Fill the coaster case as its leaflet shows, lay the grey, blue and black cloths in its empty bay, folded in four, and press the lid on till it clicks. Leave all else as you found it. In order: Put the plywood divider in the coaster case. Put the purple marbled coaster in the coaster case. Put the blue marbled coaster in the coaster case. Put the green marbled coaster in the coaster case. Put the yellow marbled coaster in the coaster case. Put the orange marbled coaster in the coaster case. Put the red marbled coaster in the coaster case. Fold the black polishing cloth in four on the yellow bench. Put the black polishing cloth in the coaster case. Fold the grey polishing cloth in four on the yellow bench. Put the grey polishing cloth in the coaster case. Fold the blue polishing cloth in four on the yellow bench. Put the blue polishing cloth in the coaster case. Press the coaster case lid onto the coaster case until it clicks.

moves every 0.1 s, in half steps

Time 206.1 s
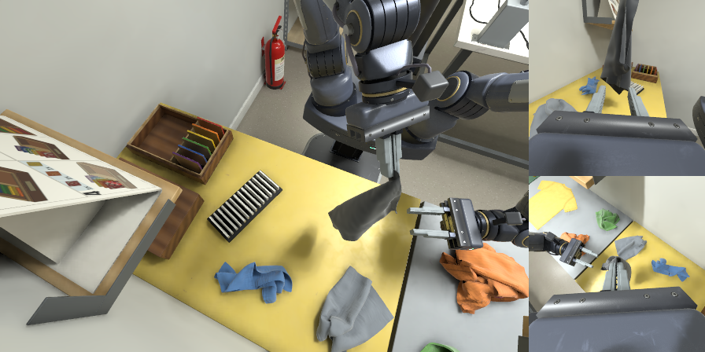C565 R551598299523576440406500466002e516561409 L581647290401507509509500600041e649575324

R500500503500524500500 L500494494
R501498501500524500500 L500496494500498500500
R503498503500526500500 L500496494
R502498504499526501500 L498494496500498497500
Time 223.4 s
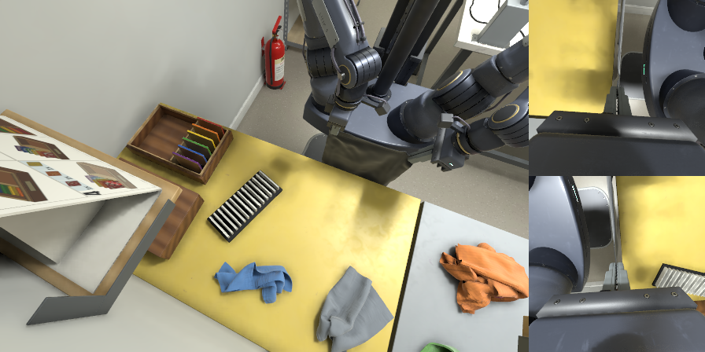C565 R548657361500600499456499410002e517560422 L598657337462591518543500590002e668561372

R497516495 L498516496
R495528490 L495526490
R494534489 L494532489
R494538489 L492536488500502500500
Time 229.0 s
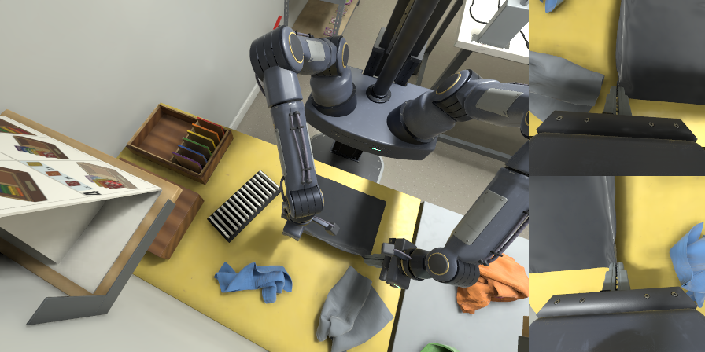C565 R517689297499600498457497410002e505591365 L567689273461591516543503590002e621584315

R511472523493500505500 L516472522495500503500
R513472525493500502500 L514472523492500503500
R513474525493500502500 L514474526492500503500
R513476528493500505500 L516476527492500503500
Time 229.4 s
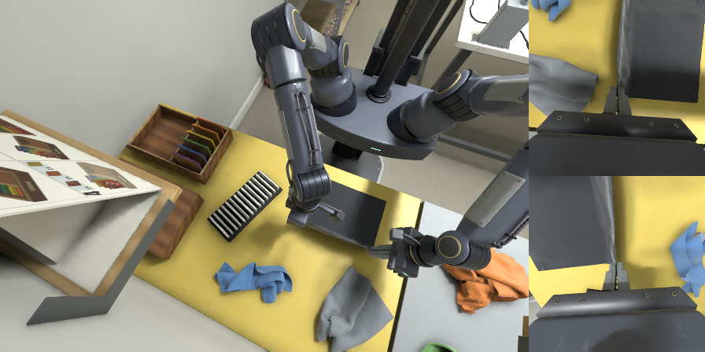C565 R520683302496600492457491410002e506584371 L570683278459590510543509590002e626578320

R513480530493498505500 L516478530492500503500
R513480530492500503500 L516480530492502503500
R513480530492500503500 L515480529493502505500
R513482530490500505500 L515482529493500505500
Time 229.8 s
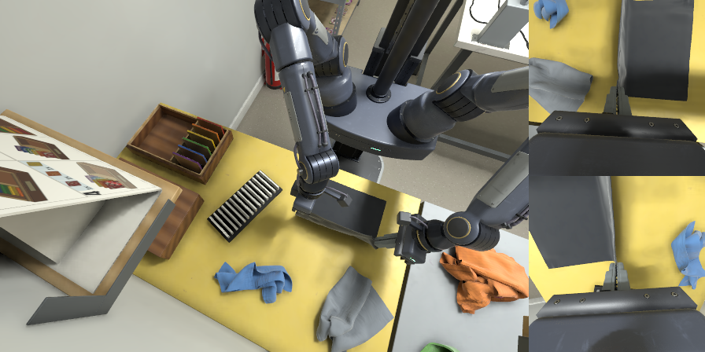C565 R523679308494599486457485411002e507577378 L573679284456590506543516589002e632573326

R513486530492500506500 L515484532492500503500
R515492532493500505500 L516492533492500503500
R516498533492500503500 L516498533490500505500
R515500535490500505500 L516502533490500505500
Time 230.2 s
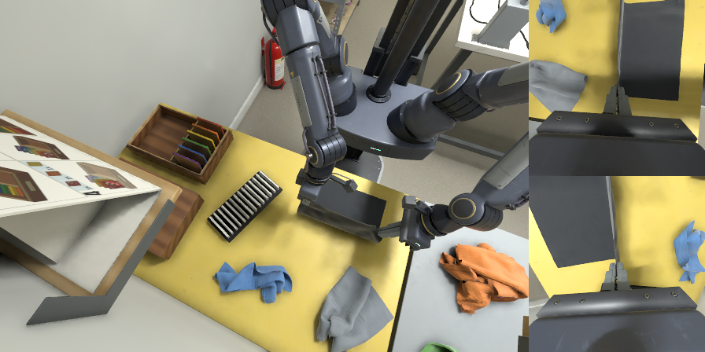C565 R526678315491598480458478412002e510572383 L576678291453588500542522588002e637569331

R515502535490500505500 L516500533490500505500
R516502533490500505500 L518500534490500505500
R516502533490500505500 L518502534490500505500
R515506535490500505500 L516506533492500503500
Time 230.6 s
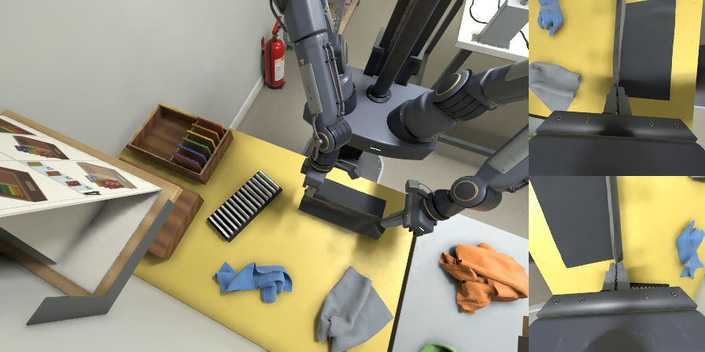C565 R529679321488596473459470414002e514568388 L579679297450587494541530586002e643567335

R513510530492500503500 L516510530492500503500
R513516530493500505500 L515516529492500503500
R513518530493500505500 L515518529492500503500
R513518530493500505500 L515518529492500503500
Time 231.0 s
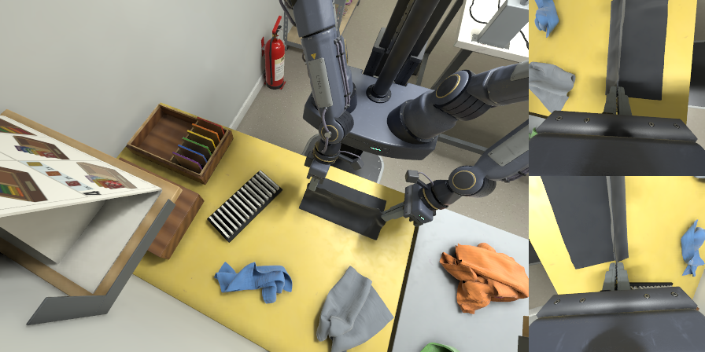C565 R532682327485594468460465416002e518566389 L582682303448585489541535584002e648567335

R512518529492500503500 L515518529492500503500
R513518528492500503500 L515520529492500503500
R513520528492500506500 L515520529492502503500
R512522526492500506500 L513522528493502505500
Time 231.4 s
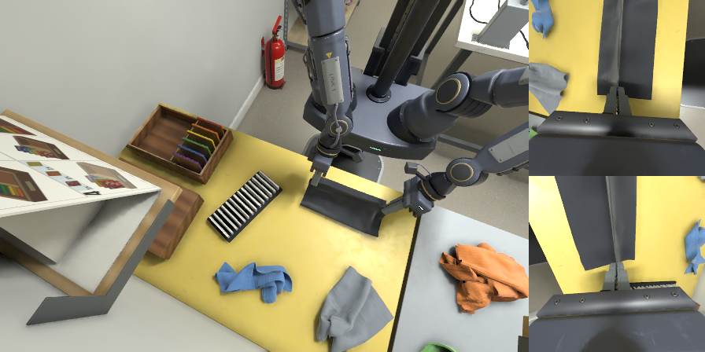C565 R534686332482591463461459418002e524565388 L585686309446583485540541582002e657572331

R510524528493500505500 L512524526493500505500
R510526528493500502500 L512524526492500503500e560556462
R510524525493500502500 L513522525492500503500e556556467
R510524525493502505500 L513524525493500505500
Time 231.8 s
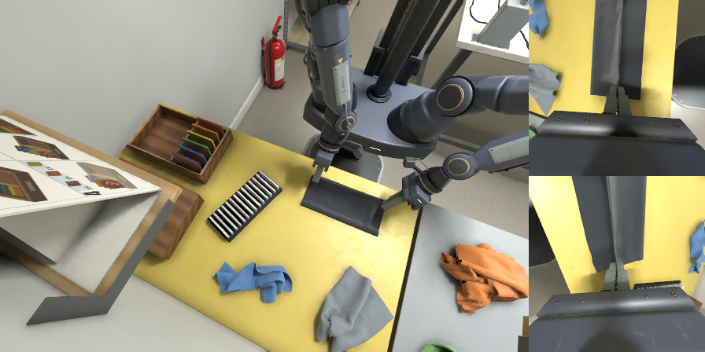C565 R536691337481589459462455419002e526566383 L587691313444581481539546580002e669582324

R510524525493502505500 L511524523493500505500
R508520521495500503500 L511520521
R505514515496500502500 L508512515496500502500
R502506510 L505506510
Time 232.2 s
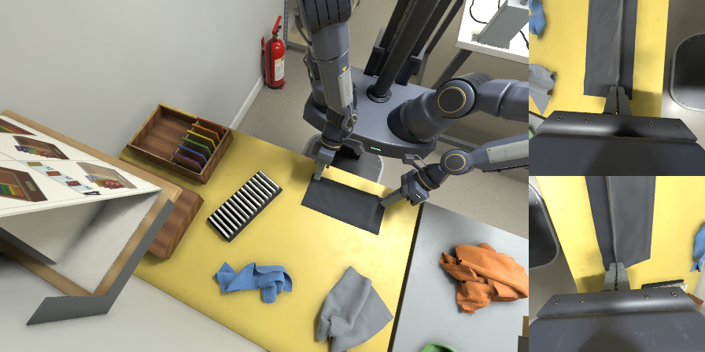C565 R538696341479587456463451421002e526570376 L589695317442579478538550578002e676592320

hold
R499498501 L500498503
hold
hold
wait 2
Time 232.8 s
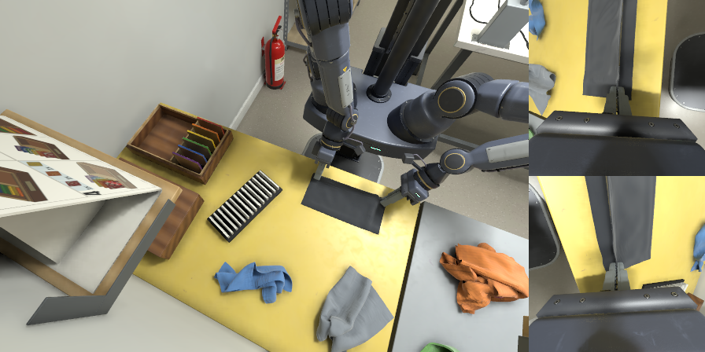C565 R539696341479587456463451421002e526571375 L589696318442579478538550578002e676593319

R499500501497500500512 L500498500499498499512
hold
hold
hold
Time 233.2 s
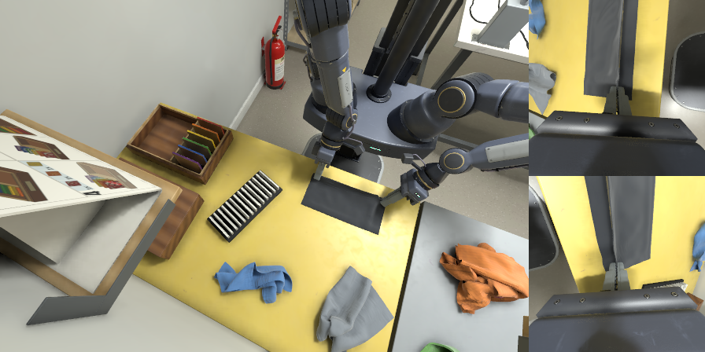C565 R538696341479587455463450422006e526571375 L589696317443579477538550578005e676593319

hold
R500498503
hold
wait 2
R502492507 L505492507
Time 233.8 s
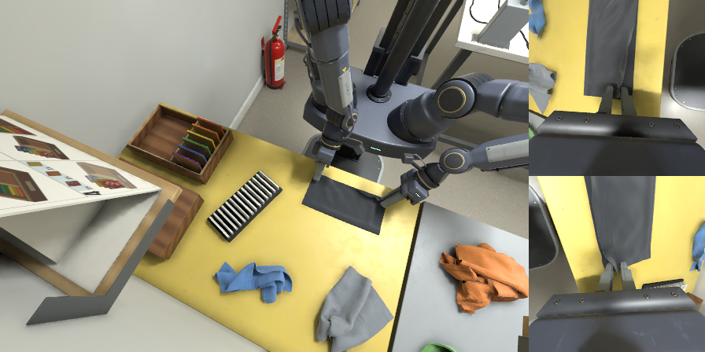C565 R538695341479587455463450422014e526571375 L589695317443579477538550578014e676593319

R507482514 L512484511
R511470523 L521474516
R510466528503502500500 L525470517501500499500
R504466517510508495500 L523470504508500494500
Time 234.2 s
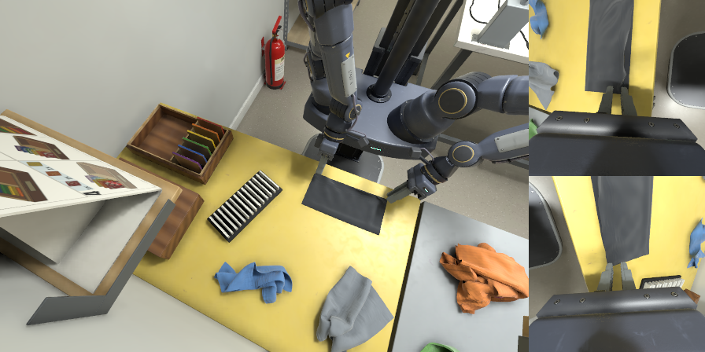C565 R540690345478587456462451422014e527566382 L594690320443579478538549579014e677586327

R500470503516514488503 L518468492515500489500
R500474494516516485500 L513470485516500488500
R500480494515514486500 L508474485512500489500
R500482497513512488505 L508476485512498489500
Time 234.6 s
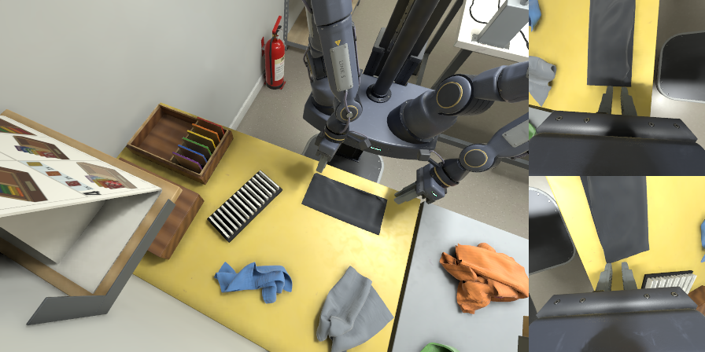C565 R540685344483593468450464421019e526562392 L596685317450585486541537583014e664569340

R500478497515514486500 L509472484515498489500
R500474497516516485500 L513466482518498486500
R501472496518518486500 L517466481519498485500
R501474496519520485504 L517468478519498482500
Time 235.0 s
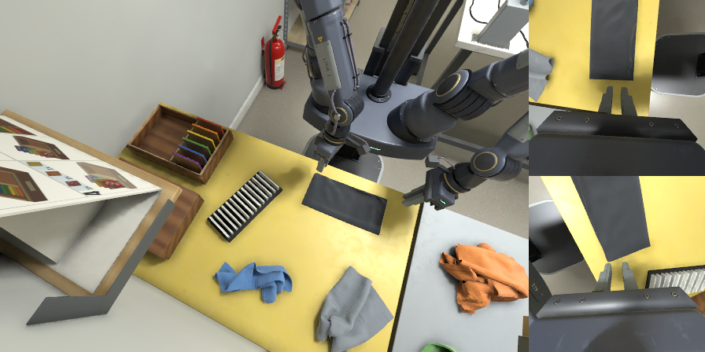C565 R540680343488597479439476424019e520562397 L598679313457590495543525587014e654562349

R501476493515524486500 L517474469515498484500
R499480492511528488500 L513480464509498484500
R501484490509530492500 L513484461505498486500
R499486489508530494504 L510484461505500486500
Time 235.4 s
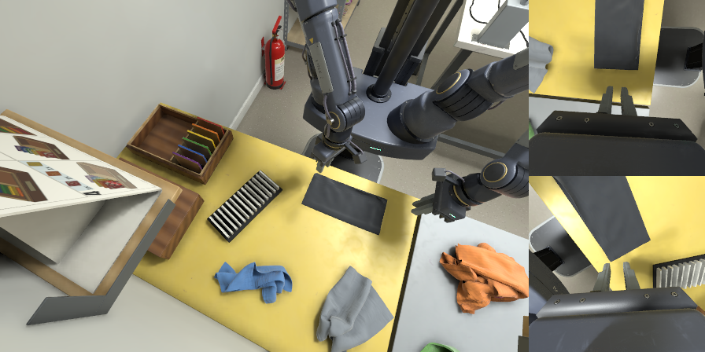C565 R540676341494599491423490438027e517563397 L602674305469595502543512589014e651562348

R499484489508530494500 L510486458505500486500
R499484489507530493500 L510486458505500486500
R499484489507530493500 L509484460503498487500
R499484489508530494503 L509484460503498487500
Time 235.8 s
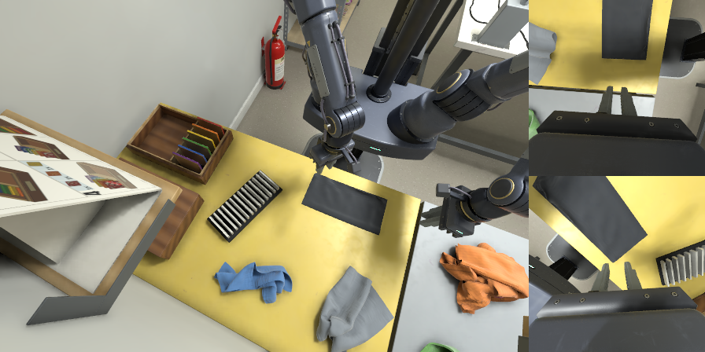C565 R540673338498600497411497455030e517564395 L604671296478597506544505590014e647562344

R501486490507526495500 L509486465503500487500
R499490492505520497500 L508490473504500490500
R500494497503512497500 L505492486
hold
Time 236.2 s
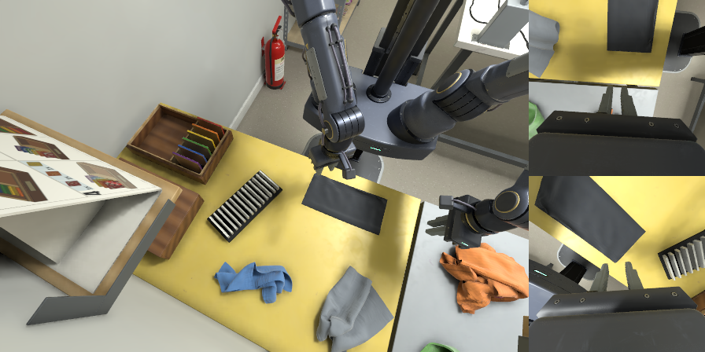C565 R540671336500600501406500467030e517564394 L605670291484598508544500590014e644564341

hold
hold
hold
R507502495500508500500
R514508491500514500500
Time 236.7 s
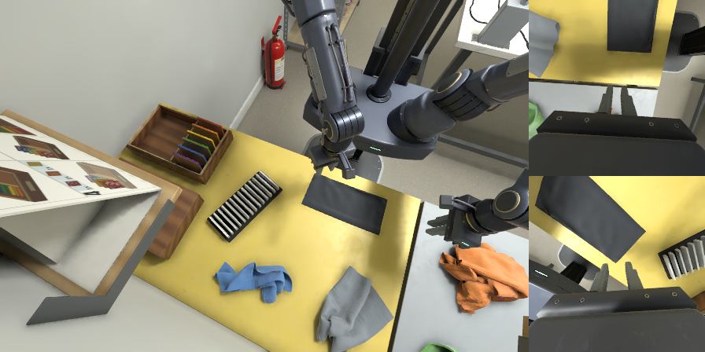C565 R540671336500600501405500469030e517564393 L605669291484598508544500590014e644564341

R523514483499524501500
R529518480499530501503
R533518478500532500500
R533518478500532500504
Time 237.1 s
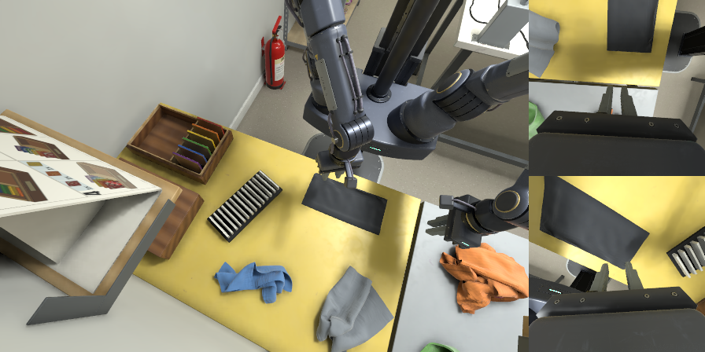C565 R546675332500600500401500488030e521566387 L605669291484598508544500590014e644564341

R534518477500532500500
R534520477499534501504
R532518475497534500500
R531518477499534499500
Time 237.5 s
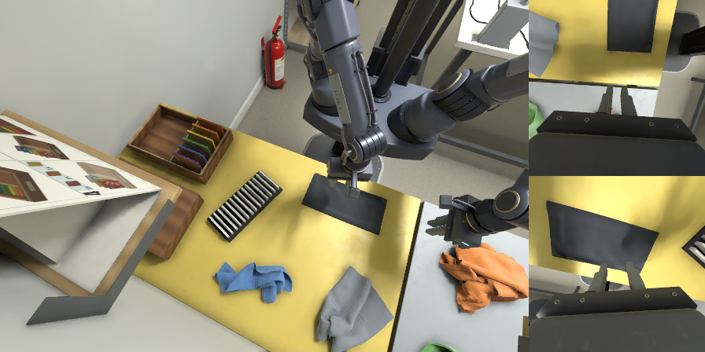C565 R553679326499600500401499512035e528568379 L605669291484598508544500590014e644564341

R531520477499532499500
R530524478500532500500
R529536480500532500500
R522548484500530500500
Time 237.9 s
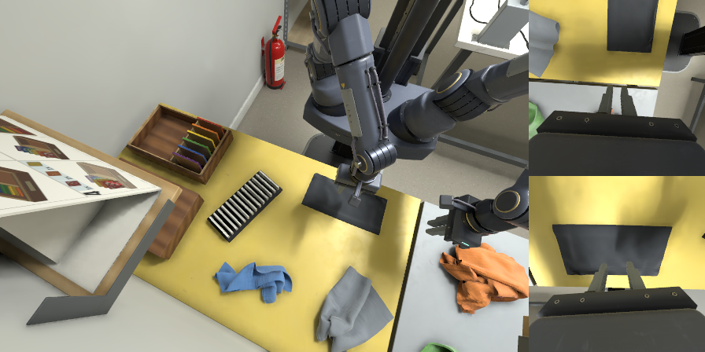C565 R559684322500600500406500534035e534571372 L605669291484598508544500590014e644564341

R512556489499520501500
R507554495497510500500
R503548500499504499500
R500534503
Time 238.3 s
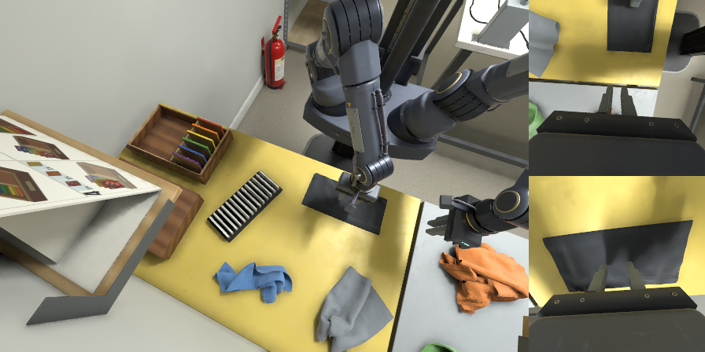C565 R561696320500600500410500544035e539576365 L605670291484598508544500590014e644564341

R499518501
hold
hold
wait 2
R500502503
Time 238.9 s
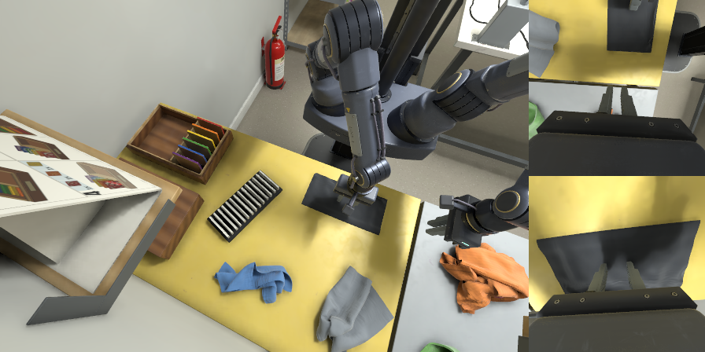C565 R561698320500600500410500544035e539578364 L605669291484598508544500590014e644564341

R499504501
R499506501
R499506501500500500495
R500506503
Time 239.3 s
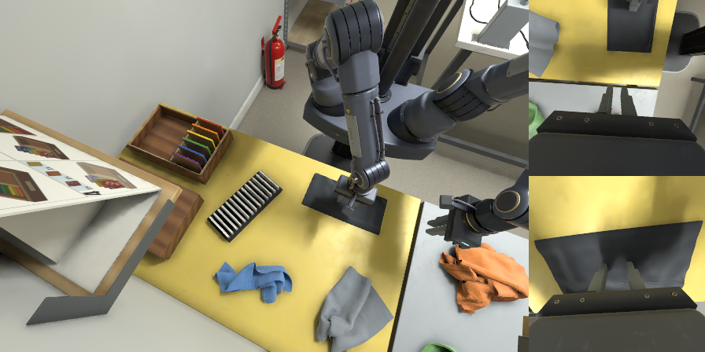C565 R561699320500600500410500543035e539578363 L605669291484598508544500590014e644564341

R500506503500500500493
R500504503500500500504
hold
hold
R499504504500500500494
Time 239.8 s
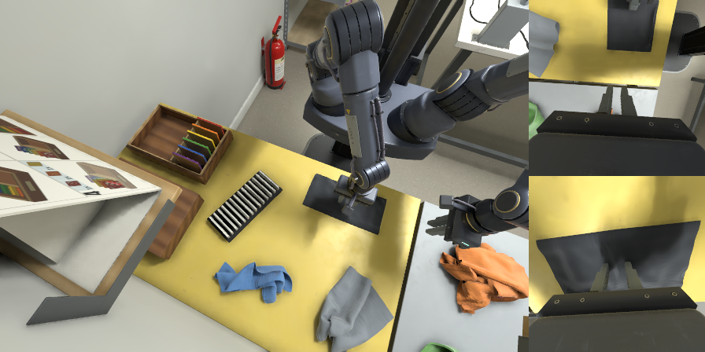C565 R561699320500600500410500544029e539578363 L605670291484598508544500590014e644564341

hold
R499504504500500500493
hold
hold
hold
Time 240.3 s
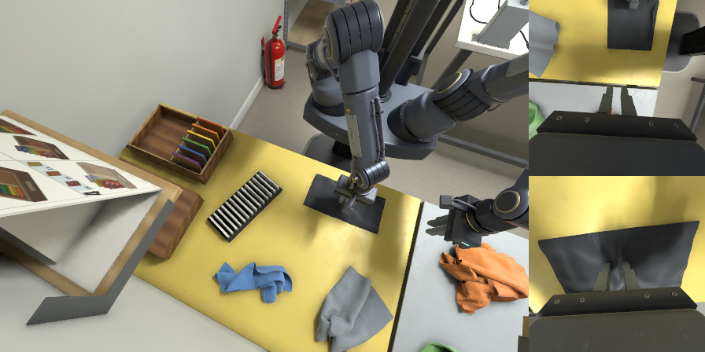C565 R561699320500600499410500543022e539578363 L605670291484598508544500590014e644564341

R499504504501500501493
hold
hold
hold
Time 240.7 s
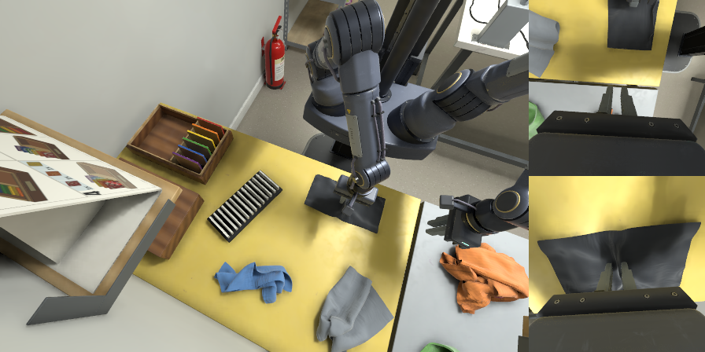C565 R561699320499600500410500543016e540578363 L605669291484598508544500590014e644564341

R499504504500500500494
hold
hold
hold
R499504504500500500495
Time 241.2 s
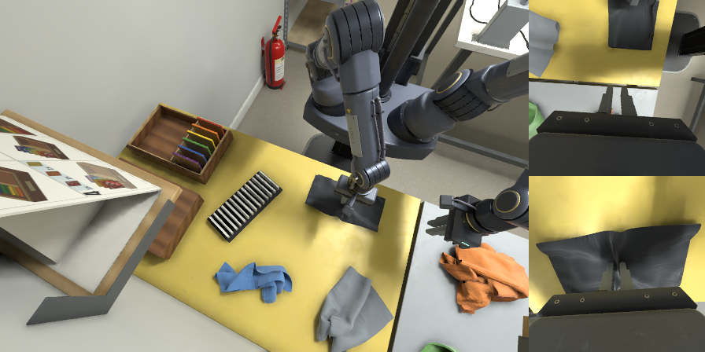C565 R561699320500600499410500543010e540578363 L605669291484598508544500590014e644564341

R499504504500500500495
hold
hold
hold
hold
hold
hold
hold
hold
hold
hold
hold
R500506503
hold
R500504503
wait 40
R500498503
R500494503
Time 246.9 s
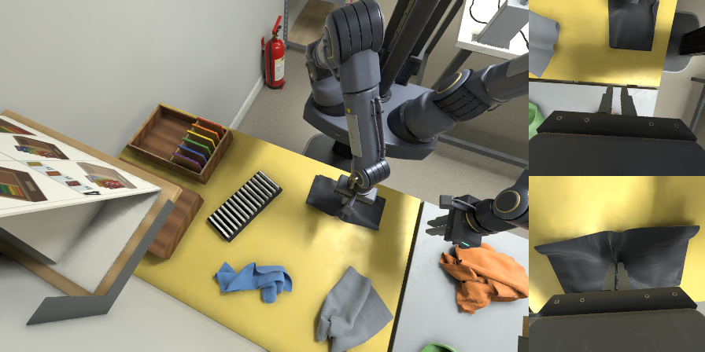C565 R561699320500600500410500543002e540578363 L605670291484598508544500590014e644564341

R500490503
R499484504
R499480504
R500480503
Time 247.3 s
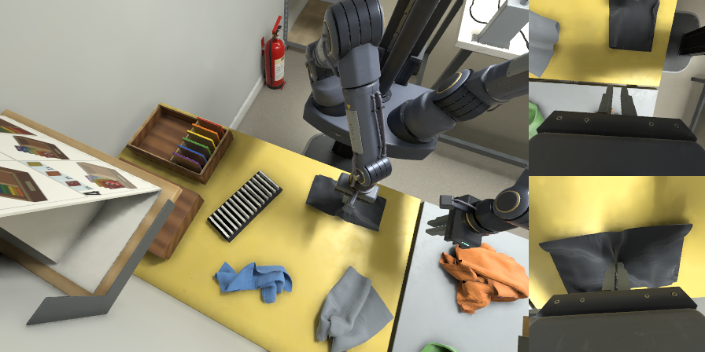C565 R561696320500600499410500543002e539577365 L605669291484598508544500590014e644564341

R500482503
R499482501
R499484501
R500488500
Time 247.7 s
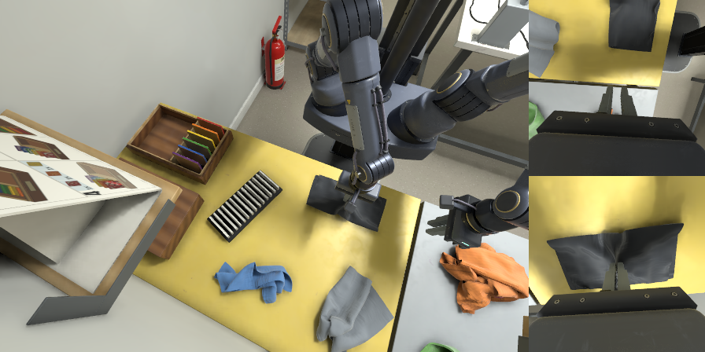C565 R561693320500600500410500543002e538575367 L605669291484598508544500590014e644564341

R500494503
hold
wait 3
R500502503
R500508503
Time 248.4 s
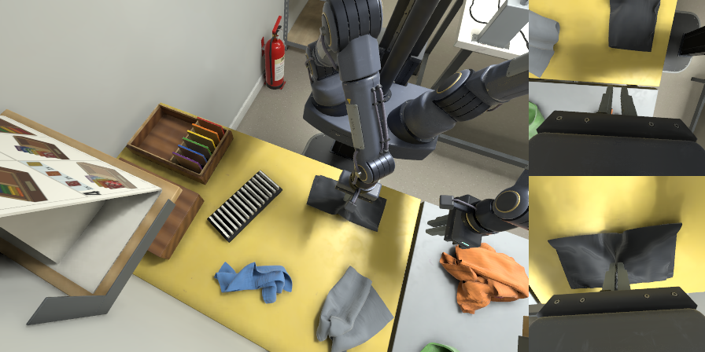C565 R561692320500600500410500543002e538575367 L605669291484598508544500590014e644564341

R500514503
R499518501
R499518501
R500518503
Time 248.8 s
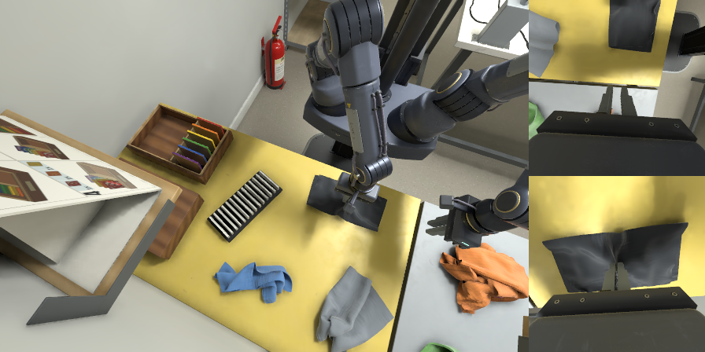C565 R561696320500600500410500543002e539576365 L605669291484598508544500590014e644564341

R500516503
R501510501
R500504500
hold
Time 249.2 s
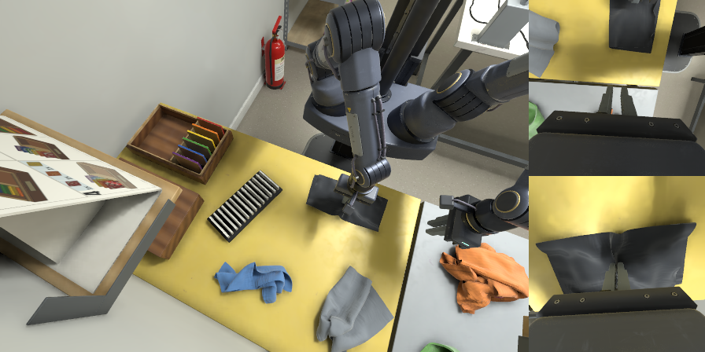C565 R561698320500600500410500543002e540578363 L605669291484598508544500590014e644564341

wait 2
R500500503
hold
R500502503
hold
R499502501500500500512
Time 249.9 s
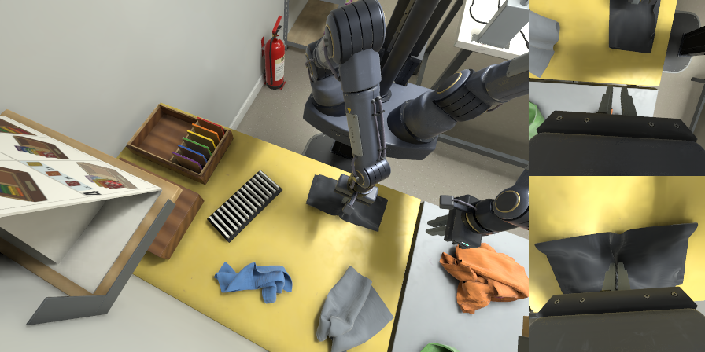C565 R561699320500600500410500543002e540578363 L605669291484598508544500590014e644564341

hold
hold
hold
hold
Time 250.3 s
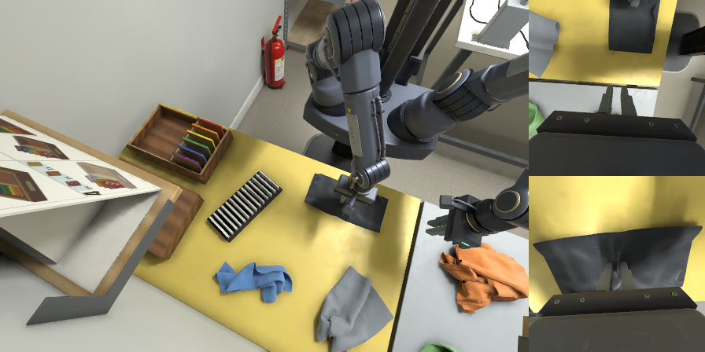C565 R561699320500600500410500543014e540578363 L605669291484598508544500590014e644564341

R500498503
R500498503500500500508
hold
R500500503
hold
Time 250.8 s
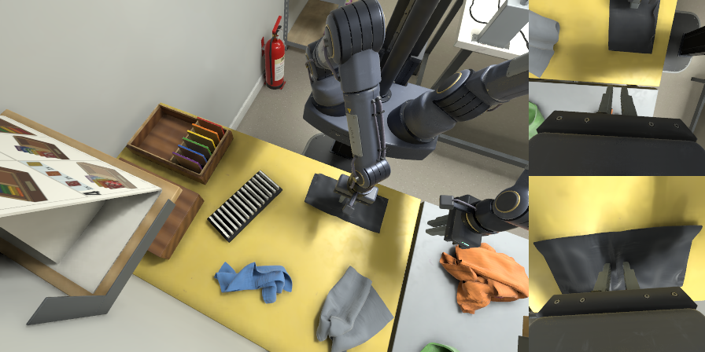C565 R561699320500600500410500543022e540578363 L605670291484598508544500590014e644564341

R499502501500500500508
hold
hold
hold
R500500503500500500506
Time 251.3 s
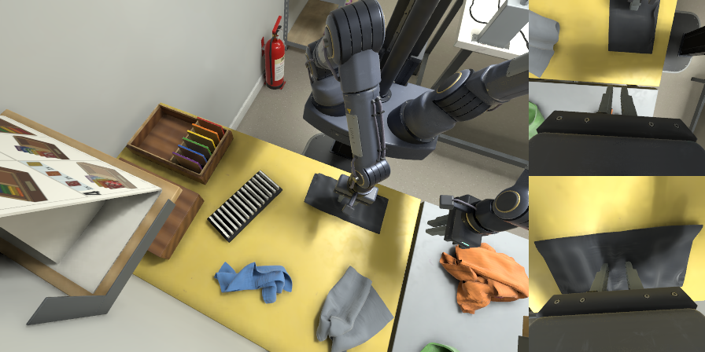C565 R561699320500600500410500543030e540578363 L605669291484598508544500590014e644564341

hold
hold
R499502501
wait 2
R499492501
R499486501500500500505
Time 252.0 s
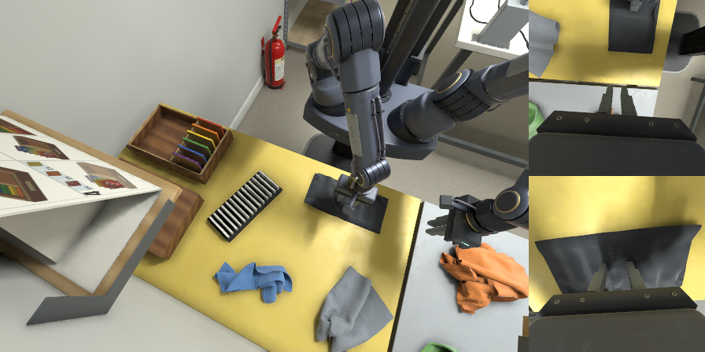C565 R561698320500600500410500543036e540578363 L605670291484598508544500590014e644564341

R499476501
R497468497500500500519
R492472488
R486482477500500500523
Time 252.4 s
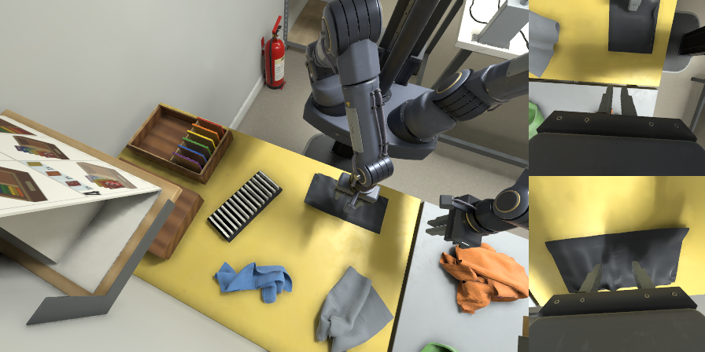C565 R560693319500600500410499543055e538576366 L605669291484598508544500590014e644564341

R483488471
R483490471499500499508
R486492477
R489494482
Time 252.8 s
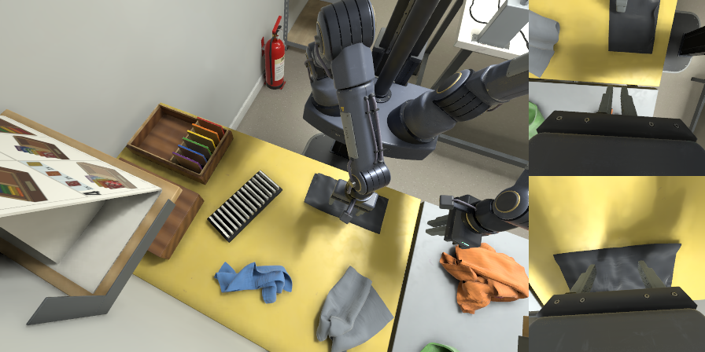C565 R557691313500600500410500543077e536577365 L605669291484598508544500590014e644564341

R495496493
hold
hold
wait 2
R496512496
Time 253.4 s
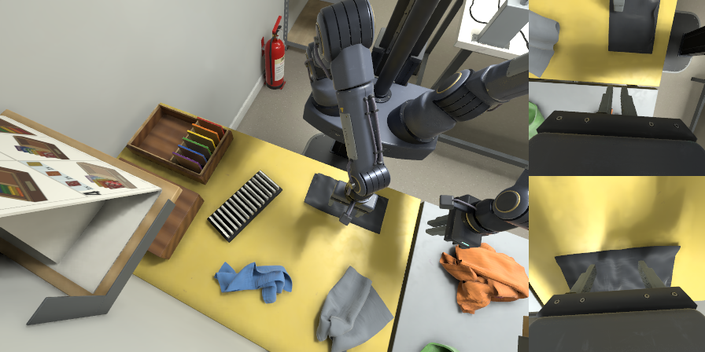C565 R556691312500600500410500543077e536578364 L605669291484598508544500590014e644564341

R492526491500498500504
R491534486501496501500
R492530488500494500500
R495518493
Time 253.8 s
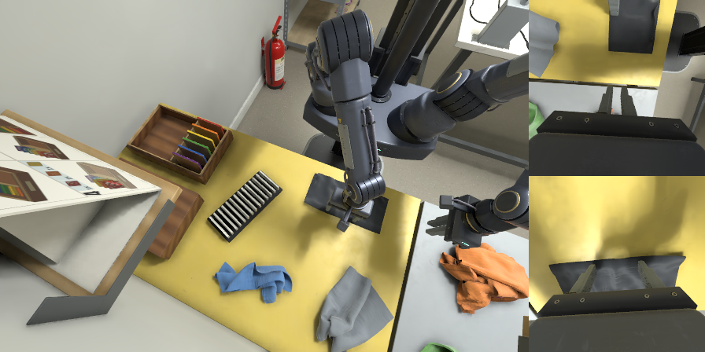C565 R555697309500600501409499541079e536582360 L605670291484598508544500590014e644564341

hold
hold
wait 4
R500500503
R499502501
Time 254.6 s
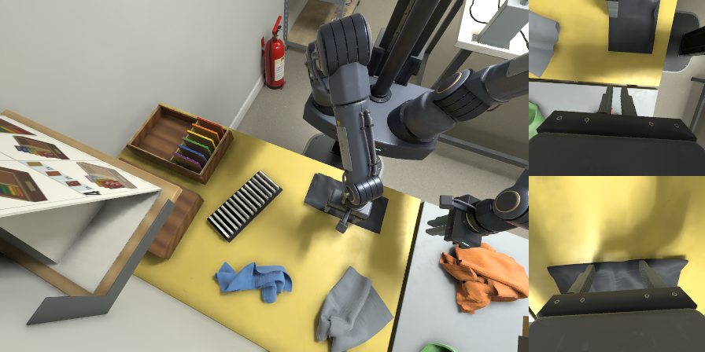C565 R555698309500600500409500541081e535582359 L605669291484598508544500590014e644564341

R499504501
hold
R500502503500500500490
R500502503500500500490
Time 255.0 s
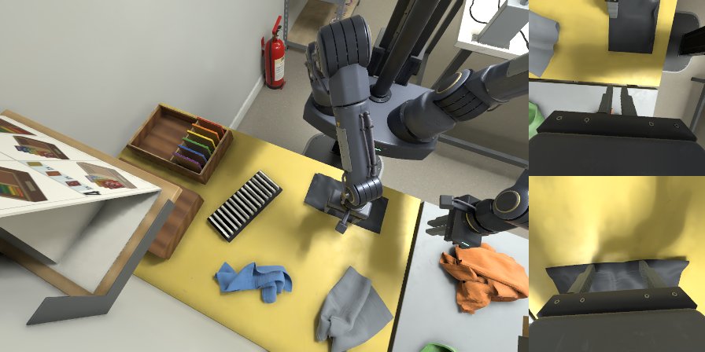C565 R555699309500600500409500541081e535583359 L605669291484598508544500590014e644564341

R500502503500500500490
hold
R500502503
hold
R499502501500500500492
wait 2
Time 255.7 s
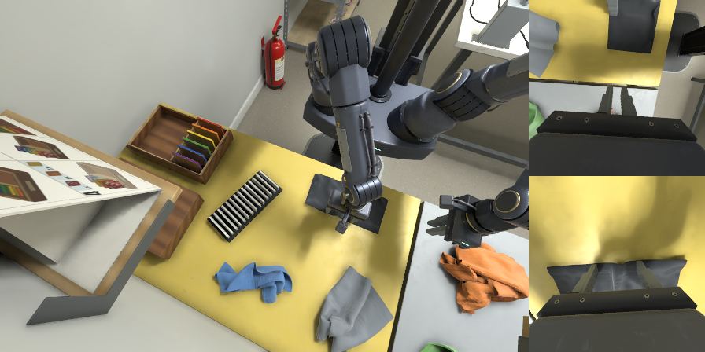C565 R555699309500600500409500541065e535583359 L605669291484598508544500590014e644564341

hold
hold
hold
R500504503500500500493
R500502503
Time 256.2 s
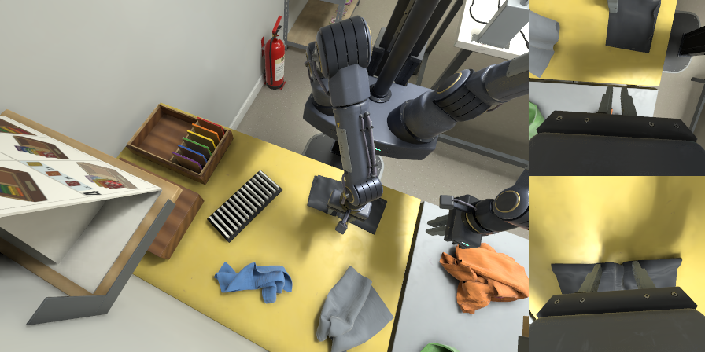C565 R555699309500600500409500541056e535583359 L605670291484598508544500590014e644564341

hold
hold
R500502503500500500492
hold
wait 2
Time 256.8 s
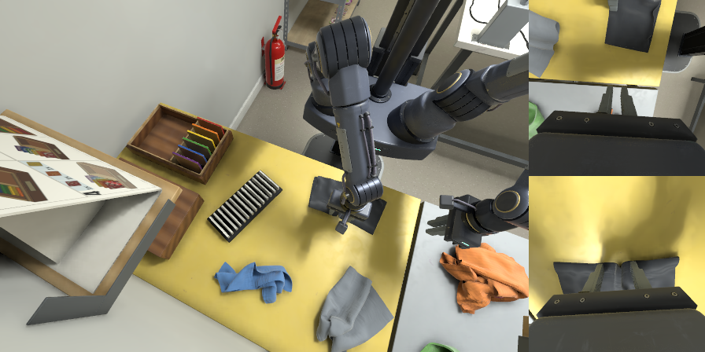C565 R555699309500600500409500541048e535583359 L605669291484598508544500590014e644564341

R499502504499500501492
hold
R500502503500500500500
hold
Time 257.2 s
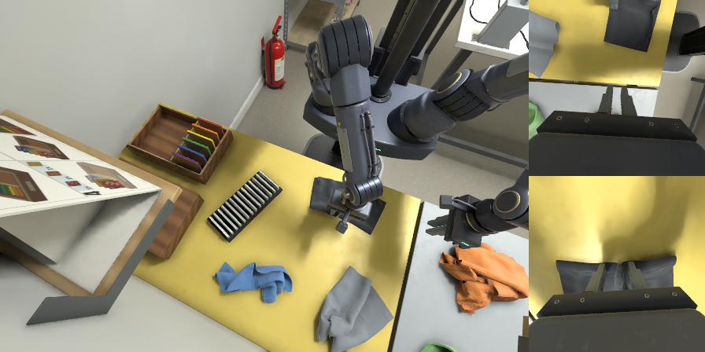C565 R555699309500600500409500541040e536583359 L605669291484598508544500590014e644564341

R500504503500500500492
hold
R497502503
hold
R499502504500500500492
